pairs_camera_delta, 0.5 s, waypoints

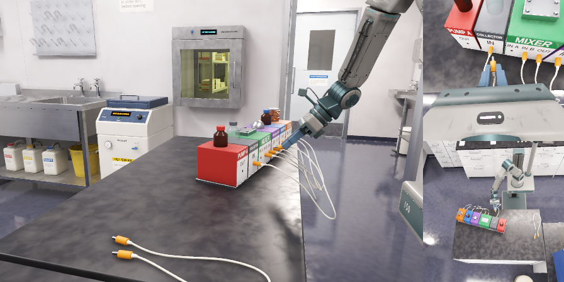R 234 11 946, -68 66 30, 22 -21 95, 12. Base. Camera 1203, 1 -97 -24

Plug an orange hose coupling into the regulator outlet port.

position x=+89 y=+2 z=+188 rotation rx=+2.5 ry=+14.6 rz=+6.9 grip=-12 | base forward=+0 left=+0 turn_left=+0.0
